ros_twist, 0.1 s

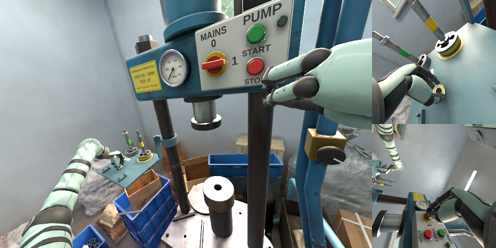R 373 92 1273, 68 69 -23, -52 68 52, 0, tips 11 35 104, 18 42 105, 4 42 105. L 325 788 919, 0 0 -100, -86 -51 0, 20, tips 12 -20 104, 19 -53 105, 2 -54 105. Base. Head 43 10. Camera 195 66 1311, 66 67 -34, 66 -73 -16

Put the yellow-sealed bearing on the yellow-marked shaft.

right_twist: {linear: {x: 0.000, y: 0.000, z: 0.000}, angular: {x: 0.00, y: 0.00, z: 0.00}}
right_gripper: {position: 0.000}
right_thumb: {thumb_x: 0.000, thumb_y: 0.000, thumb_z: 0.000}
right_index: {index_x: 0.000, index_y: 0.000, index_z: 0.000}
right_middle: {middle_x: 0.000, middle_y: 0.000, middle_z: 0.000}
left_twist: {linear: {x: 0.000, y: 0.000, z: 0.000}, angular: {x: 0.00, y: 0.00, z: 0.00}}
left_gripper: {position: 0.024}
left_thumb: {thumb_x: 0.000, thumb_y: 0.000, thumb_z: 0.000}
left_index: {index_x: 0.000, index_y: 0.000, index_z: 0.000}
left_middle: {middle_x: -0.002, middle_y: -0.016, middle_z: 0.001}
cmd_vel: {linear: {x: 0.000, y: 0.000}, angular: {z: 0.00}}
head: {pan: 0.00, tilt: 0.00}
